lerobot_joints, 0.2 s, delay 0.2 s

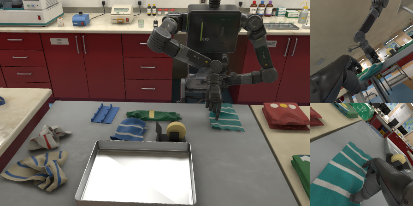R joints 93 17 -118 107 41 -71 109, 459 -14 813, 1 0 -100, 100 0 1, 64, tips 18 -8 123, 15 98 126, 7 44 74, -10 41 66, -22 39 59. L joints 14 28 -101 109 -96 -96 100, 256 35 801, 91 -8 -41, -41 3 -91, 27, tips 15 -18 124, 15 -76 126, 6 -43 74, -10 -40 66, -21 -40 59. Torso joints 276. Base. Camera 1579 -262 1520, -86 -4 -51, -5 100 0
{"right_j1.pos": 93.0, "right_j2.pos": 16.6, "right_j3.pos": -117.7, "right_j4.pos": 106.9, "right_j5.pos": 40.9, "right_j6.pos": -70.8, "right_j7.pos": 108.5, "right_grip.pos": 67, "right_thumb_x.pos": 18.1, "right_thumb_y.pos": -8.4, "right_thumb_z.pos": 122.6, "right_index_x.pos": 15.4, "right_index_y.pos": 97.6, "right_index_z.pos": 125.7, "right_middle_x.pos": 6.5, "right_middle_y.pos": 44.1, "right_middle_z.pos": 73.8, "right_ring_x.pos": -10.0, "right_ring_y.pos": 40.6, "right_ring_z.pos": 65.7, "right_little_x.pos": -21.6, "right_little_y.pos": 39.5, "right_little_z.pos": 59.4, "left_j1.pos": 14.2, "left_j2.pos": 27.9, "left_j3.pos": -100.8, "left_j4.pos": 108.8, "left_j5.pos": -96.2, "left_j6.pos": -95.9, "left_j7.pos": 99.5, "left_grip.pos": 28, "left_thumb_x.pos": 14.8, "left_thumb_y.pos": -17.9, "left_thumb_z.pos": 124.2, "left_index_x.pos": 15.5, "left_index_y.pos": -76.2, "left_index_z.pos": 125.6, "left_middle_x.pos": 6.1, "left_middle_y.pos": -43.5, "left_middle_z.pos": 73.9, "left_ring_x.pos": -9.9, "left_ring_y.pos": -40.1, "left_ring_z.pos": 66.4, "left_little_x.pos": -21.5, "left_little_y.pos": -39.5, "left_little_z.pos": 59.1, "t1.pos": 275.7, "forward.pos": 0.0, "left.pos": 0.0, "turn_left.pos": 0.0}

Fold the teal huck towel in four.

{"right_j1.pos": 92.5, "right_j2.pos": 16.6, "right_j3.pos": -117.9, "right_j4.pos": 107.3, "right_j5.pos": 41.2, "right_j6.pos": -71.0, "right_j7.pos": 108.8, "right_grip.pos": 64, "right_thumb_x.pos": 18.5, "right_thumb_y.pos": -8.2, "right_thumb_z.pos": 122.6, "right_index_x.pos": 15.9, "right_index_y.pos": 92.6, "right_index_z.pos": 126.7, "right_middle_x.pos": 6.5, "right_middle_y.pos": 43.9, "right_middle_z.pos": 73.5, "right_ring_x.pos": -10.0, "right_ring_y.pos": 40.6, "right_ring_z.pos": 65.9, "right_little_x.pos": -21.5, "right_little_y.pos": 39.5, "right_little_z.pos": 59.5, "left_j1.pos": 14.6, "left_j2.pos": 26.6, "left_j3.pos": -99.5, "left_j4.pos": 108.1, "left_j5.pos": -95.0, "left_j6.pos": -95.7, "left_j7.pos": 98.9, "left_grip.pos": 28, "left_thumb_x.pos": 15.2, "left_thumb_y.pos": -18.1, "left_thumb_z.pos": 124.2, "left_index_x.pos": 15.4, "left_index_y.pos": -76.3, "left_index_z.pos": 125.6, "left_middle_x.pos": 6.1, "left_middle_y.pos": -43.5, "left_middle_z.pos": 73.8, "left_ring_x.pos": -9.9, "left_ring_y.pos": -39.5, "left_ring_z.pos": 65.9, "left_little_x.pos": -21.3, "left_little_y.pos": -39.5, "left_little_z.pos": 59.1, "t1.pos": 275.4, "forward.pos": 0.0, "left.pos": 0.0, "turn_left.pos": 0.0}
